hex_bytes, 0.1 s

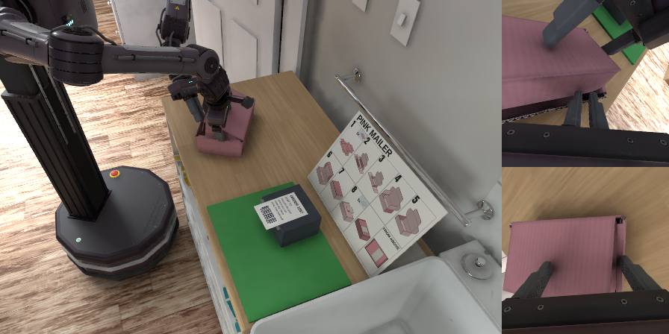R -79 788 899, 8 93 35, -17 36 -92, 99. L -156 794 930, 41 67 -61, -47 -42 -78, 10. Base. Camera 885, 0 74 67, 100 0 0

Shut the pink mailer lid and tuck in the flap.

7F87F882675B8027F61767C48157D1800800800E90800800800
